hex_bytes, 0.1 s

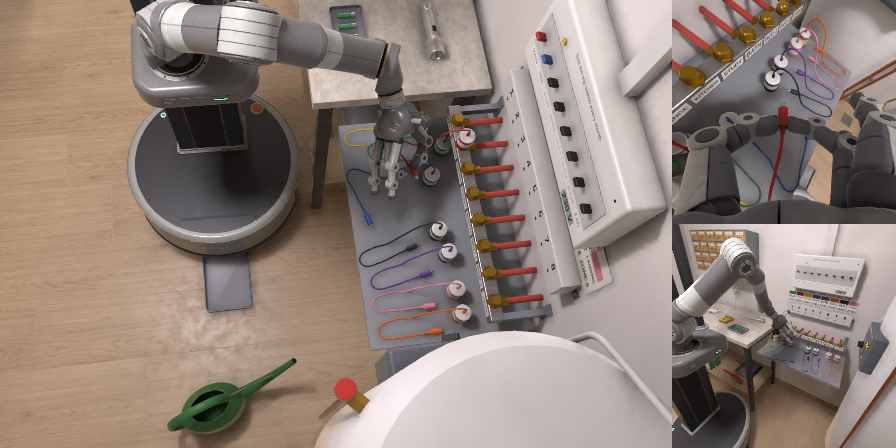R 268 1435 612, 32 68 -66, -76 -23 -61, 7, tips 0 -18 156, 30 94 176, 0 13 160, -30 94 176. Base. Camera 1597, 6 95 31, 100 -6 0

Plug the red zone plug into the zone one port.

85076E73D8538836A9FFF80080E7F98008008008007F37F3800800800800800800
